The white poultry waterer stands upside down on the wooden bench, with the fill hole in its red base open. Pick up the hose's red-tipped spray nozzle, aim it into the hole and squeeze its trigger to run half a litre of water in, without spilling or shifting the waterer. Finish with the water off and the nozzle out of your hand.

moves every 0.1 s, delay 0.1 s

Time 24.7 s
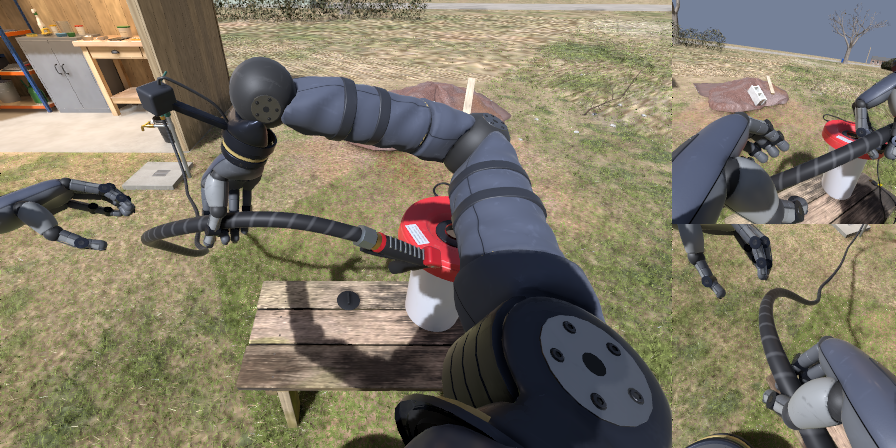C539 R453570330487587453441532574000t527542623i518563625m505537619r488546621l473548609e550543351 L410571338580560502477533408052t515485624i521419625m504417625r488416622l473417611e398576248 E455539

L526514503502502500500t500502500i500502500m500505500r500505500l500501499
L521511500t500495500i500504500m500502500l500503500
L517510498501501500500t499508501i500498500m500501500
L512507498m500501500
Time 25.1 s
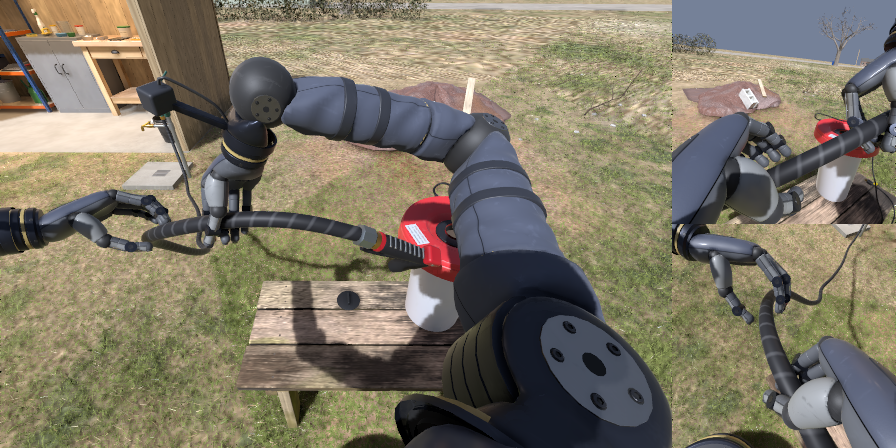C539 R453570330487587453441532574000t527542623i518563625m505537619r488546621l473548609e550543351 L421578340580560501474536410039t515477624i521425625m504423625r488423622l473419609e402583249 E455539

L508504498i500498500
L505501498
hold
hold
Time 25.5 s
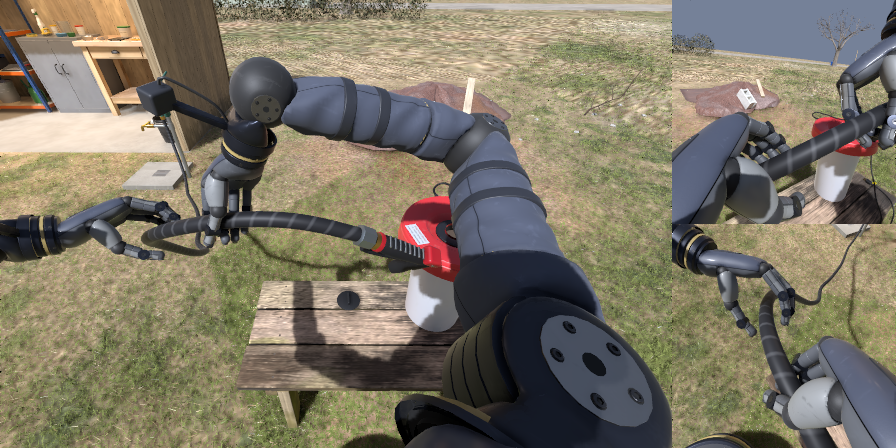C539 R453570330487587453441532574000t527542623i518563625m505537619r488546621l473548609e550543351 L425580340580560500473536411043t515482624i521424625m504424625r488423622l473421609e404586249 E455539

hold
Lt500495500i500504500m500505500r500505500l500505500
hold
Li500504500m500505500r500505500l500505500
Lt500497500i500504500m500505500r500505500l500505500
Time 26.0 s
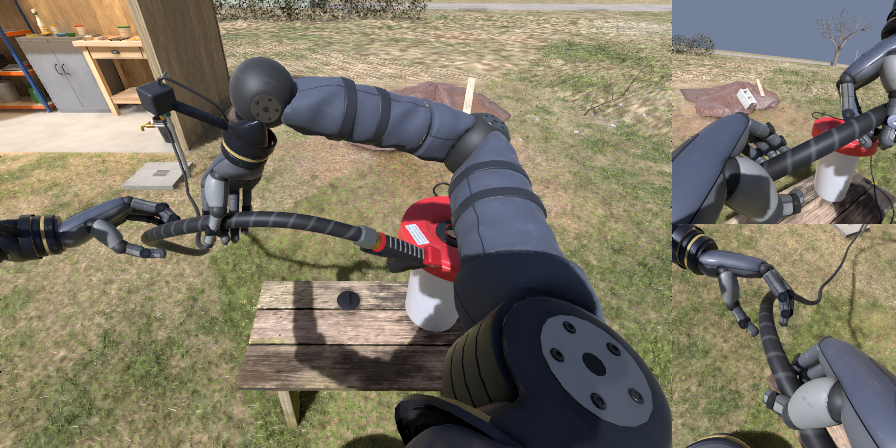C539 R453570330487587453441532574000t527542623i518563625m505537619r488546621l473548609e550543351 L425580340580560500473536411036t515478624i521427625m504428625r488427622l473425609e404586249 E455539

Lt500497500i500504500m500505500r500505500l500505500
Li500504500m500505500r500505500l500505500
Lt500497500i500504500m500505500r500505500l500505500
Lt500497500i500504500m500505500r500505500l500505500
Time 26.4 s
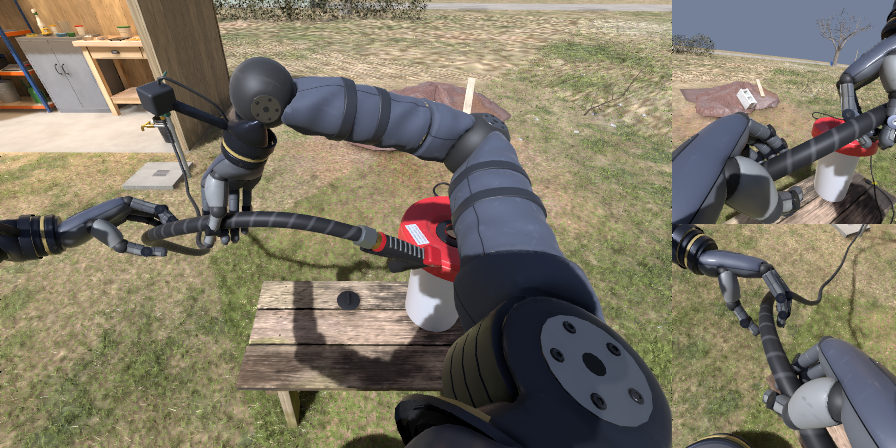C539 R453570330487587453441532574000t527542623i518563625m505537619r488546621l473548609e550543351 L425580340580560500473536411027t515475624i521432625m504434625r488433622l472432609e404586249 E455539

Lt500497500i500504500m500505500r500505500l500505500
Lt500496500i500504500m500505500r500505500l500505500
Li500504500m500505500r500505500l500505500
Lt500496500i500504500m500505500r500505500l500505500
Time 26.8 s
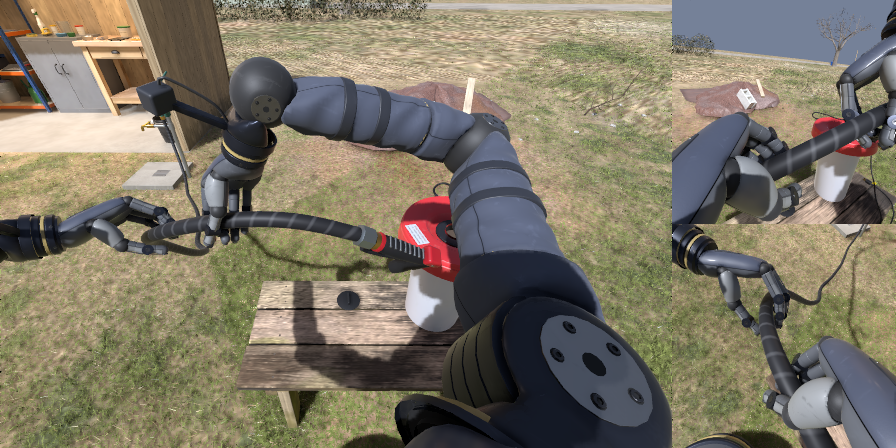C539 R453570330487587453441532574000t527542623i518563625m505537619r488546621l473548609e550543351 L425580340580560500473536411018t515472624i521437625m504440625r488439622l472438609e404586249 E455539

Lt500496500i500504500m500505500r500505500l500506500
Lt500496500i500504500m500505500r500505500l500506500
Lt500496500i500504500m500505500r500505500l501506500
Lt500496500i500505500m500505500r500505500l501507500
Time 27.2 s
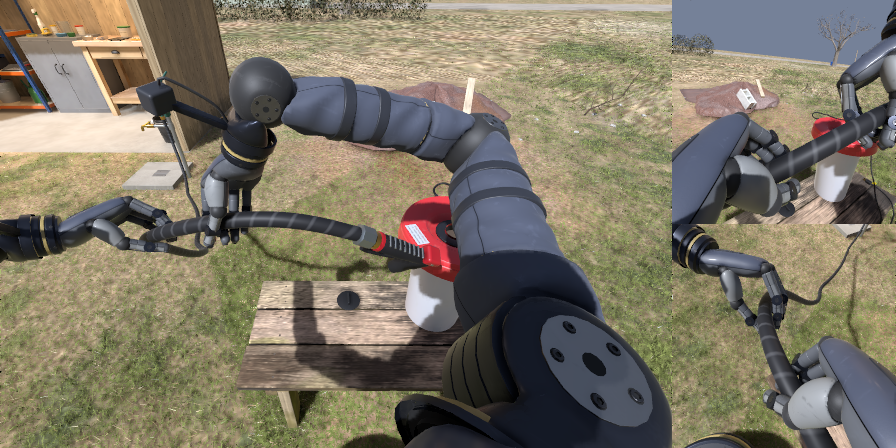C539 R453570329488587453441532574000t526542623i518563625m505537619r488546621l473548609e550543351 L425580340580560500473536411008t515467624i521442625m504447626r488446622l471444610e404586249 E455539

Lt500496500i500505500m500505500r500506500l501507499
Lt499500500i500505500m500505500r500505500l502502499
Lt500497499i500503499m500501499l503504499
Lt502478493i499512495m500505497
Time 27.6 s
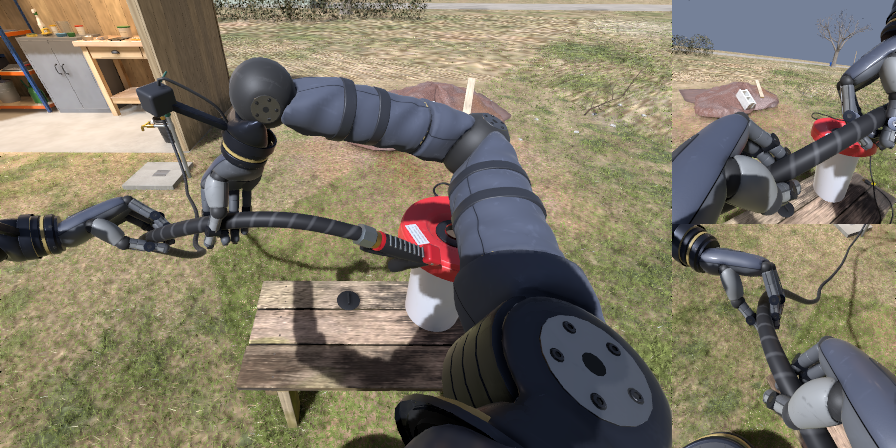C539 R453570329488587452441532574000t526542623i518563625m505537619r488546621l473548609e550543351 L425580340580560500473536411006t515469625i521443627m504453626r488452622l470446610e404586249 E455539

Lt505461482i498521490m501508494l503504499
Lt507452472i498527486m501511493l504505498
hold
Lt507455474i497525488m500507496l503504499
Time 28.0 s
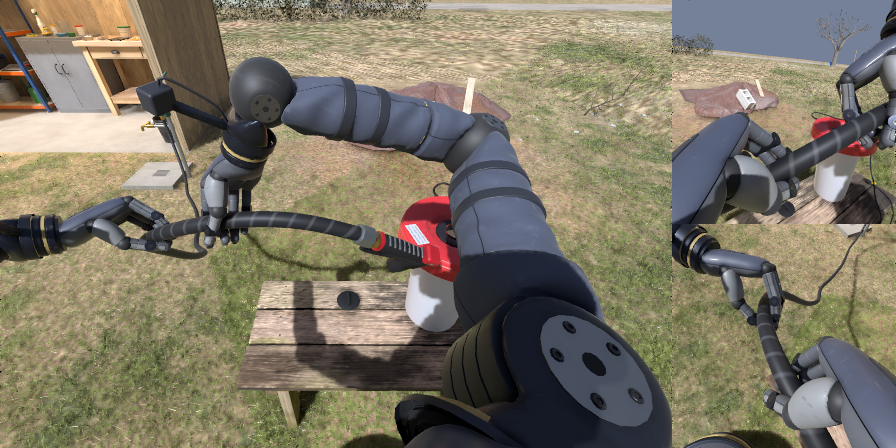C539 R453570329488587453440532574000t526542623i518563625m505537619r488546621l473548609e550543351 L425580340580560500473536411000t515464623i522447625m505457622r488453622l470447610e404586249 E455539

Li498524488l503503499
Lt506457475
hold
hold
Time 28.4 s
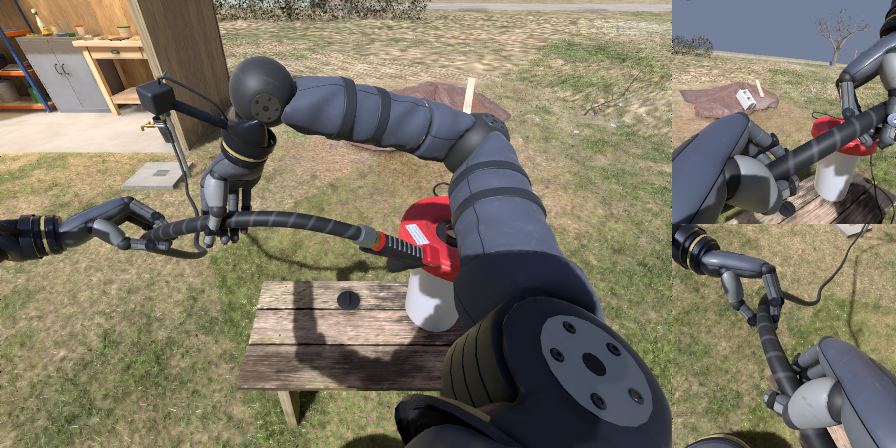C539 R452570329488587453441532574000t526542623i518563625m505537619r488546621l473548609e550543351 L425580340580561500472537411000t516463623i521447625m504458621r488453622l471447609e404586249 E455539

hold
hold
hold
hold
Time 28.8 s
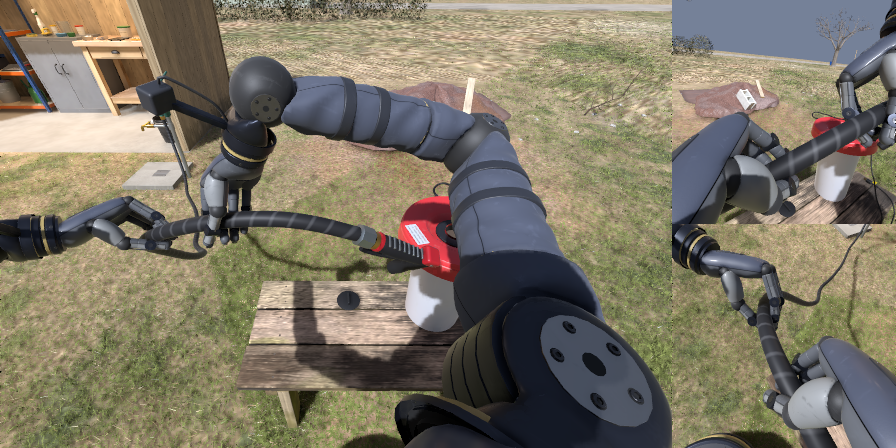C539 R452570329488587453440532574000t526542623i518563625m505537619r488546621l473548609e550543351 L425580340580561500473537411000t516463623i521447625m504458621r488453622l471447609e404586249 E455539

hold
hold
hold
R502493497t497542473i501472490 L501497497499498499500
R503491499500493502500t495532482i502476491m500507502r499507502l498506502 L502495498498496499500
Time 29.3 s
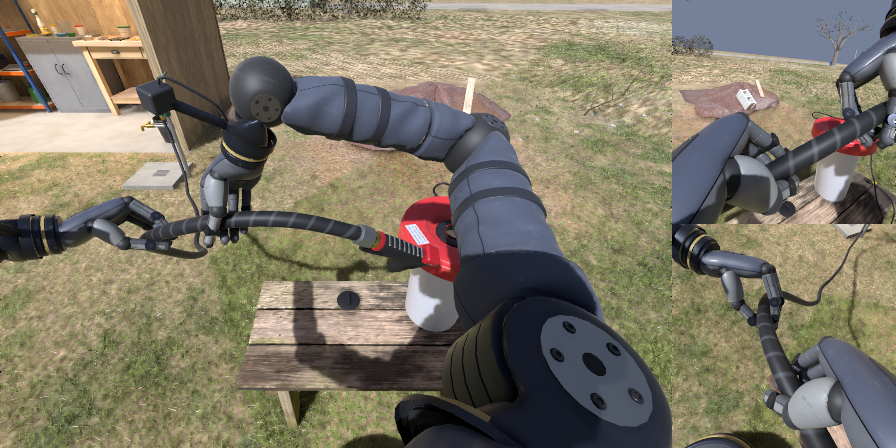C539 R452570329488587453440532574000t526542623i518563625m505537619r488546621l473548609e550543351 L425580340580561500473537411000t516463623i521447625m504458621r488453622l471447609e404586249 E455539

R505488501500492502500t490501498i502499499m499523506r498522503l496521503 L503492498496494498500l502503499
R506485503500492502500t487472502i501517500m499540507r499531501l499535501 L505491499495493497500
R507483506500492502500t484465502i500522500m499538504r500527499l501529499 L506490499494492496500
R507482509500493503500t480463500i502525500r502515498 L507489498494491495500l501503499
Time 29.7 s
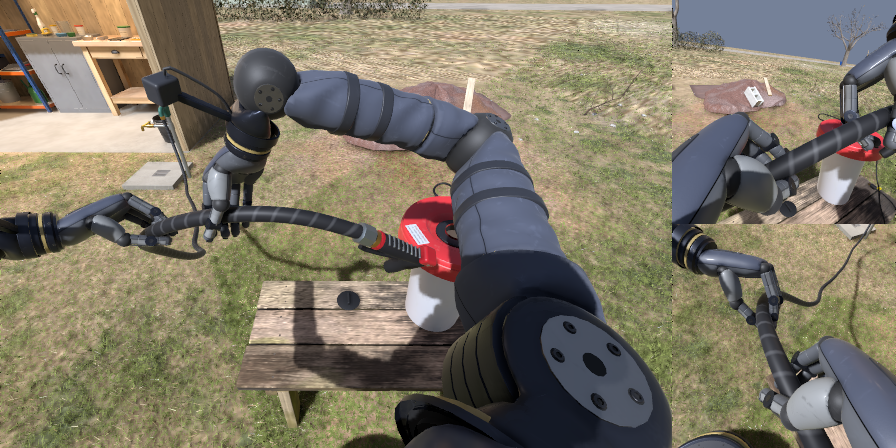C539 R454568331490587452438532572009t531538623i519565625m504559625r486566624l469568612e551543350 L426578341580559504479534408000t516463623i521447625m504458621r488453622l472446609e403587247 E455539

R508483511500494502500t485475496i502516498m500512499r501510499l502508498 L507486497494490495500
R509486511500495501500t488486496i500503500r501506499 L506483497493489495500l501504499
R509486512t489493497i500497501 L505483498492488494500l501504499
R510486512500497500500t489498498 L505484498492488493500e493503491
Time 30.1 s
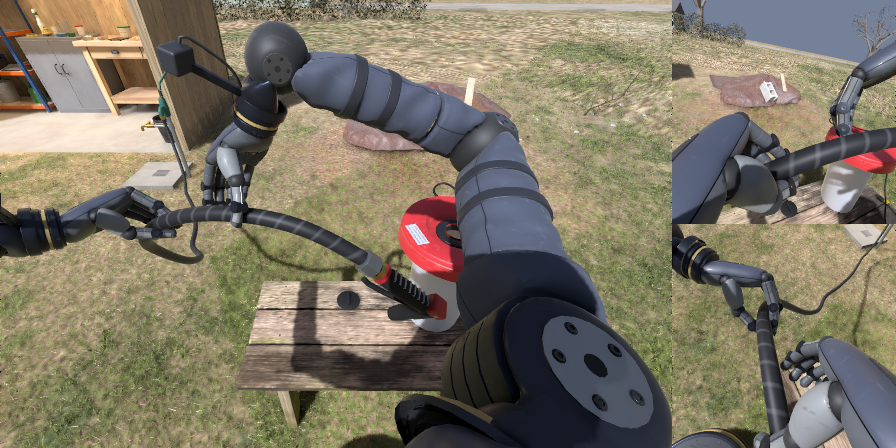C539 R456562335491587451432531567073t517500623i521590625m504585625r487585622l472587609e553543350 L428575342581557509491527404000t516463623i521448624m504457622r488453622l472442609e402590245 E455539

R510486512500496500500t491501498i500497500 L505483498492488492500r501507496l500504499
R509486511500496500500t493503499 L505482498492488492500l499504499
R509484511501497501500t495504500 L505482498492488492500
R510482511t497496500i500508500m500508500r500508500l500507498 L505483497492488493500r502505498l499503500
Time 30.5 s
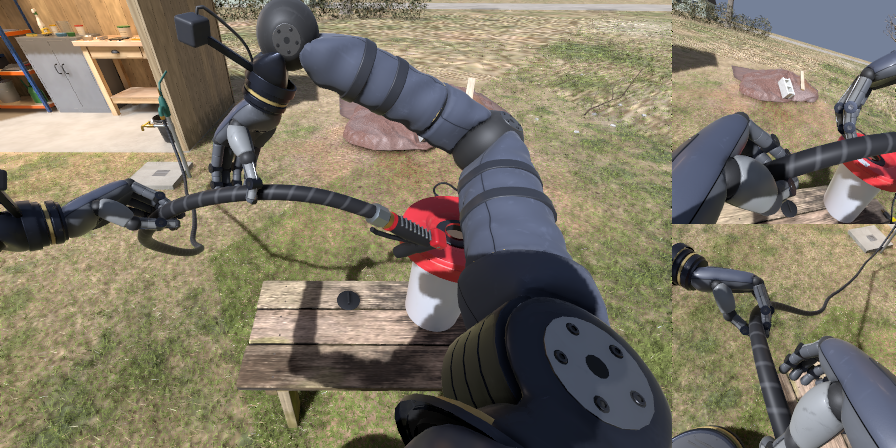C539 R459557341493587450429531564070t511501622i521585625m504585625r488586621l472587609e554542350 L431571343582555515505520402000t515463623i521448624m504457622r487453621l474440609e401590243 E455539

R510478513500500500500t498494500e502491498 L506484497492489493500l499503500
R510475516500501500500t498495500l500506498 L505484498492491494500l499503500
R510472517500502500500t498499500 L505485498492492494500r501506497
R511470518500503500500t498501500 L506485498493492495500r501506497l498504499
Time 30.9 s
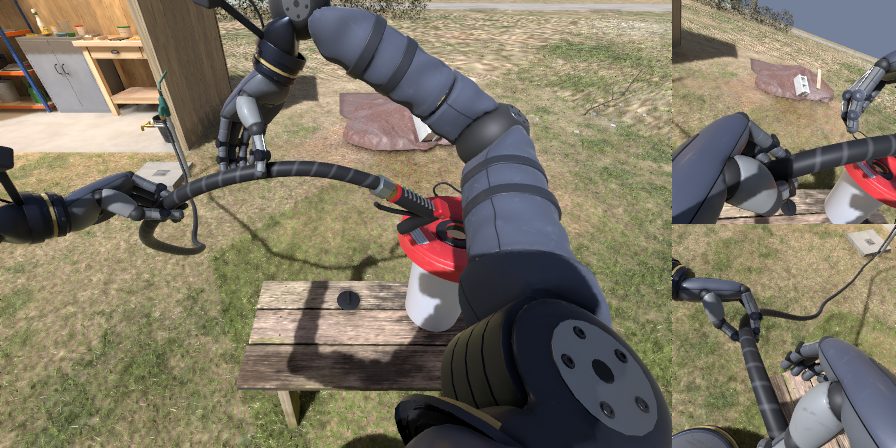C539 R462548347492586450429530564081t512497623i521593625m504593625r488593621l472594607e554539349 L433567344582553520515512402000t515463623i521448624m504456622r488450622l475436609e400589243 E455539

R511469517500504500500t499502500 L506486498493492495500
R509471514500504501500t503502501 L506486498493493495500r501507497l498505499
R506481507t504502501e494498501 L505488497494494495500r501507497l498504500
Rt504502501e491508504 Lr501507497l498505500
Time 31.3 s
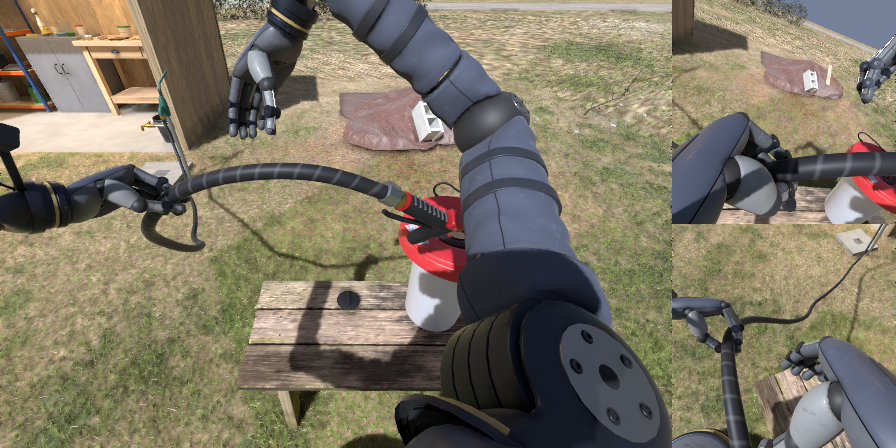C539 R466536355489586450432530567080t511499623i521593625m504593625r488594621l472595607e552535349 L434564345582554521520507402000t513465623i521450624m503455623r487446622l475430609e399586244 E455539

Rt502501501e489513505 Lr501507497l497505500
Re488515505 Lr501508497l497505500
Re486515505 Lr501508497l496505501
Re484515505 Lt512453475r500508497l496506501
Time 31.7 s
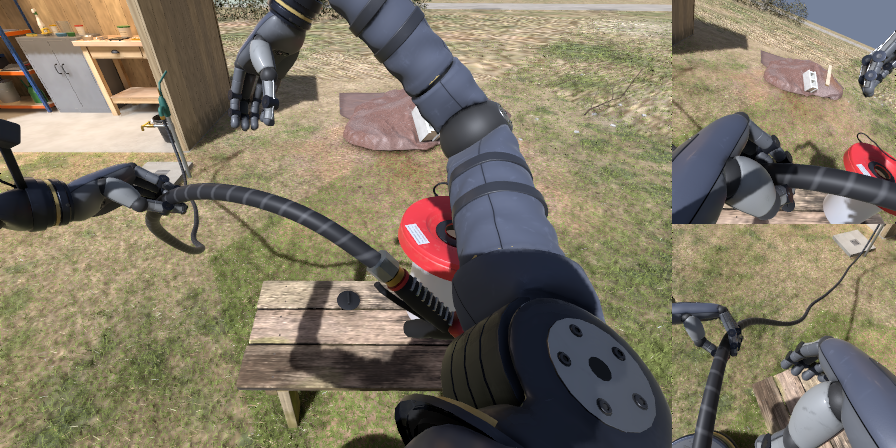C539 R467535356489586450432530567078t515500624i521593625m504593625r488594621l472595607e548539350 L435564345582553521520507402000t509467623i521452623m503453624r488441622l477421608e399586244 E455539

Re484515504 Lr500508497l496506501
R502497498t500497500i500504500m500504500r500504500l500503499e484514503 Lr500508497l496506501
R505489504499502503500e488509502 L503490497494494496500m503513493r500508497
R509479510496505506500e497501500 L505487498493493496500r500507497
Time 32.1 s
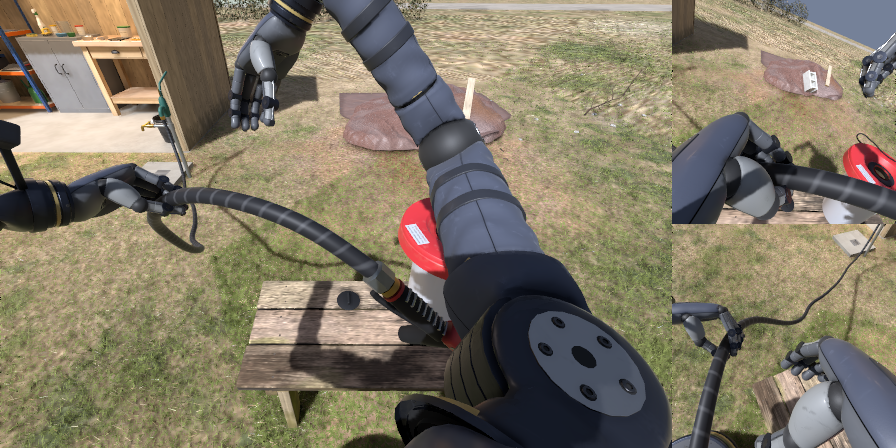C539 R467535357489586450433530568080t515499624i521594625m504594625r488595621l472596607e541546352 L435564345582553521521506402001t507467623i521452623m503451625r488438622l477416607e399586244 E455539

R513475512494506509500 L507487498493492496500
R515475511492506512500 L507488497493493496500r500506498
R515477511491507514500 L506488497493493496500
R514478511491508515500 L505488497494492496500r500506498l495510503
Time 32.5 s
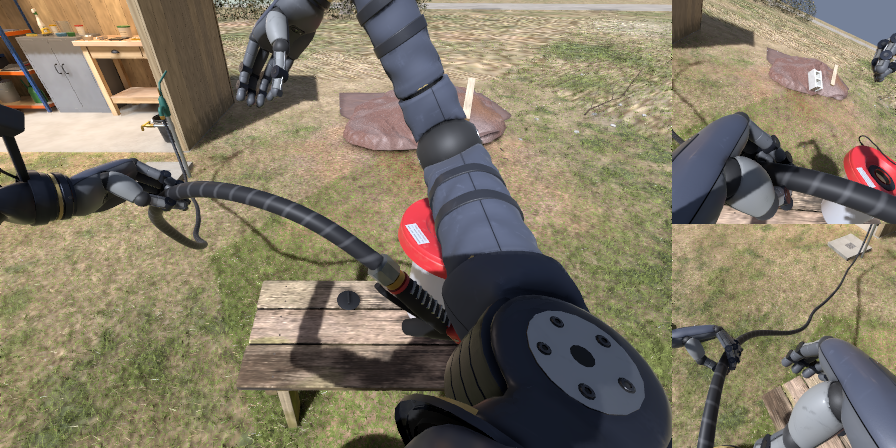C539 R470525362474579445434528570085t515497624i521597625m504597625r488598621l472597606e542546352 L436562346582552522524503403000t506467622i521452623m503451624r488436621l478414607e399584245 E455539

R514478511491507515500 L506488497494492497500
R515478510491507515500 L506488497494493497500r500506498l495510503
R516480509490508515500 L506488497494493496500l495510503
R518481509490508515500 L506488497494493496500r500506498
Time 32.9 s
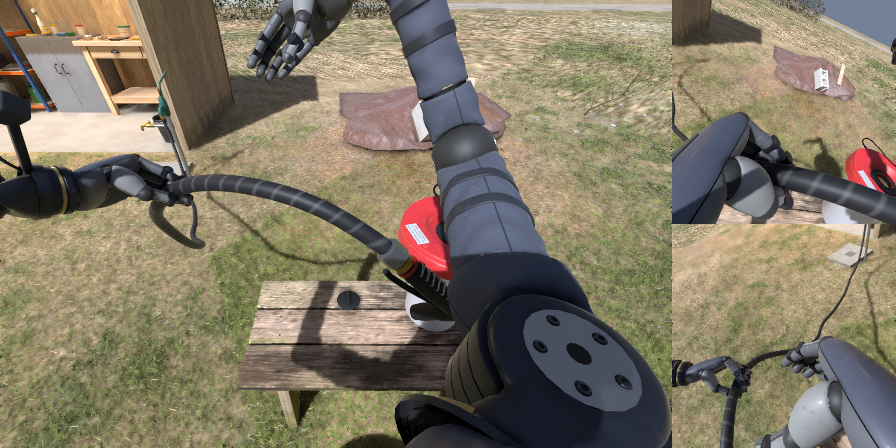C539 R475516368452563439437523574085t515497624i521597625m504597625r488598621l472597606e548548351 L438560347582553524528500404001t505467622i521452623m503451625r488435621l478411607e399583246 E455539

R522484509489507515500 L506488497494493496500
R526486508489507514500 L507488498493493496500l494510503
R529488506489508513500 L508488498493493496500
R531490505488508513500 L508487497494493496500r500506498
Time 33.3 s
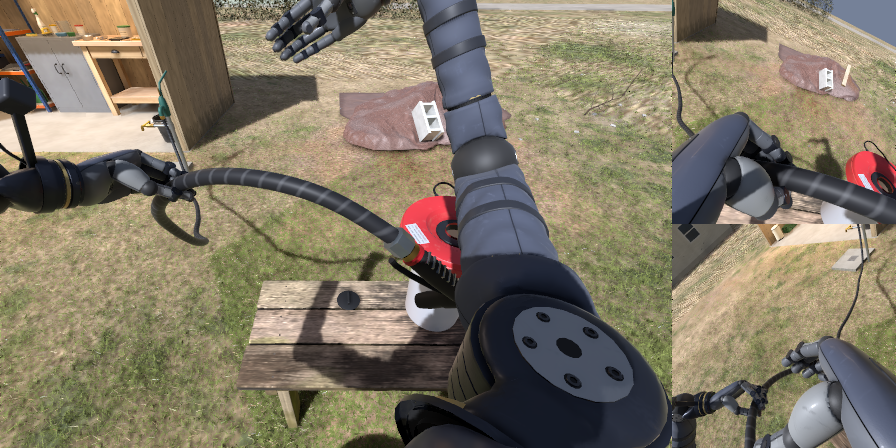C539 R483509373434540437440522577085t515497624i521597625m504597625r488598621l472597606e557552349 L439558347581552525531497405001t505467622i521452623m503450625r488434621l478410606e400581247 E455539

R533491505487508513500 L507487497494493496500
R533492506488508513500 L507487497493493495500
R533492505488508512500 L507488497493493495500
R532493504488507512500 L507488497494493496500r499505499
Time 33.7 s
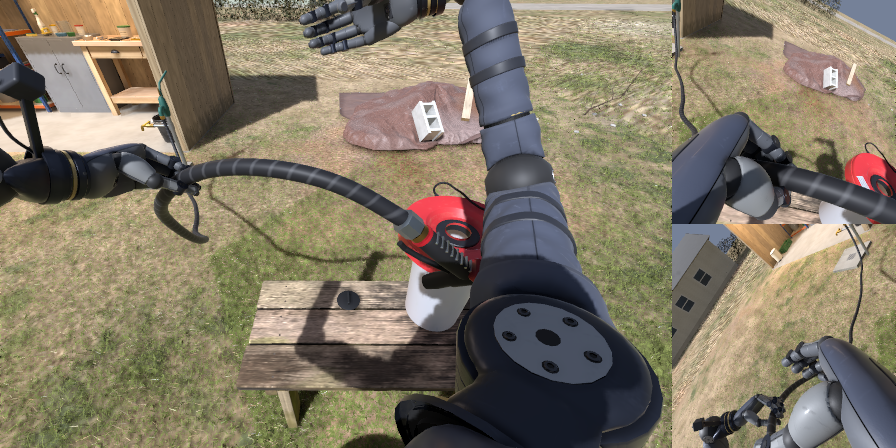C539 R495505377421514441445526580085t515497624i521597625m504597625r488598621l472597606e571557344 L441556348581552526534494406001t504467622i521452623m503450625r489434621l479409606e400579249 E455539

R527494502490506510500e530503480 L507488497494493496500e501493503
R521496499492505508500e516510488 L506488496494493496500e499489503
R518498498492504507500e504518495 L506489496
R520501497491504507500e496528499 L506490497494494495500
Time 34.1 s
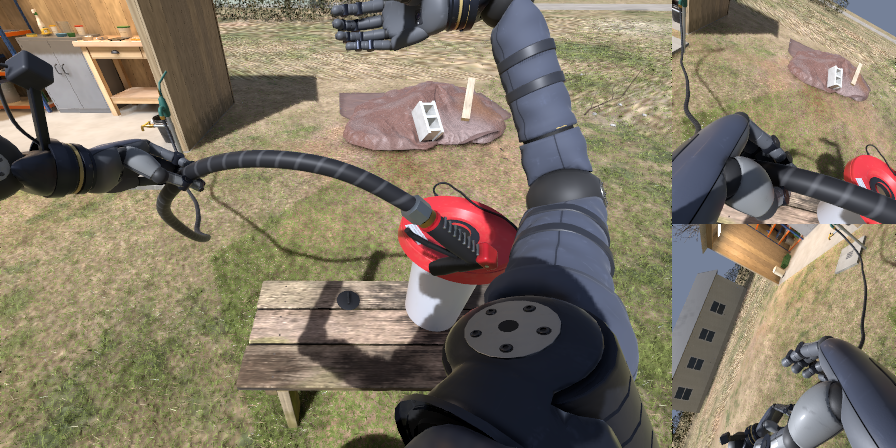C539 R506502380415493448449530580085t515497624i521597625m504597625r488598621l472597606e583559336 L443554349581552527536492407001t504467622i521452623m503450625r488434621l479409606e400578250 E455539

R527503496489506509500e491539499 L508489498494493495500
R532505494487507511500 L509488497493493495500
R534506493486507511500 L510486497493493496500e499485504
R533506491486507511500 L510487497493493496500e498484503
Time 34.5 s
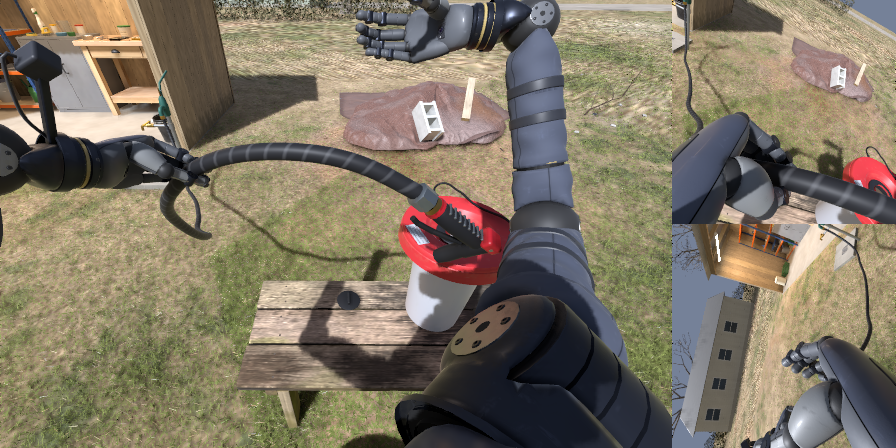C539 R517504380413474458451537579085t515497624i521597625m504597625r488598621l472597606e580574335 L445553349581552527538489408001t504467622i521452623m503450625r488434621l479408606e401576251 E455539

R532506490486507511500 L509487497493493495500e498483503
R532507491486506511500 L510487497493493494500t517453475e499485503
R531509491486506511500 L510487497
R529511489486506511500 L511487497493493495500
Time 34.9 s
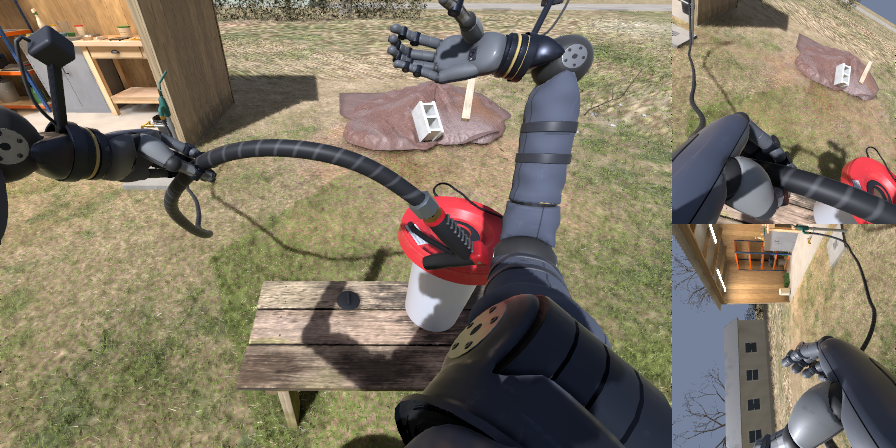C539 R530507379415453476453546575085t515497624i521597625m504597625r488598621l472597606e577589332 L448551350580552528540486409001t503467622i521452623m503450625r488433621l479407605e401572252 E455539

R526513488486506510500 L512487497493492494500e501485505
R523515487485506509500 L513487496493492494500r500506498e501484505
R521517486485506509500 L512487496493493494500e500484503
R520519485485506509500 L513487496e499482502
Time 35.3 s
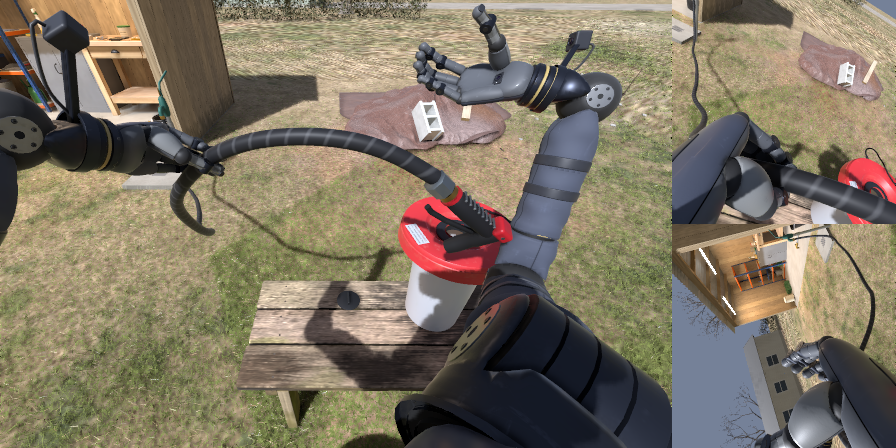C539 R541512376422437496452555568085t515497624i521597625m504597625r488598621l472597606e574599326 L452549351580553528542484411001t503467622i521453623m503450625r488433621l479407605e401568253 E455539

R520520485484506509500 L513488496494493495500r499505499e500482503
R519520485484505509500 L513488496494493495500e502482505
R519520485484505508500 L513487496494493495500e502483504
R518520486484505508500 L513487496494493495500e502481504
